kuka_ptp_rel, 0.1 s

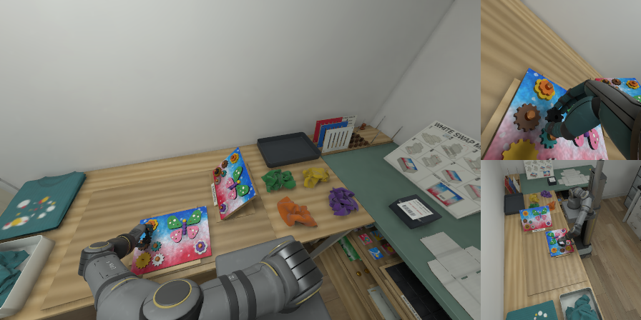R joints -102 63 -48 75 5 57 93, 313 445 85, 1 0 -100, 92 -39 1, 25, tips 13 19 104, 18 56 105, 4 58 106. Torso joints 575. Base. Camera 17 140 748, 67 -17 -72, -25 -97 0

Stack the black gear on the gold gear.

PTP_REL {A1 -0.67, A2 0.98, A3 0.22, A4 -1.82, A5 0.76, A6 2.32, A7 2.27}
GRIP(10.7)
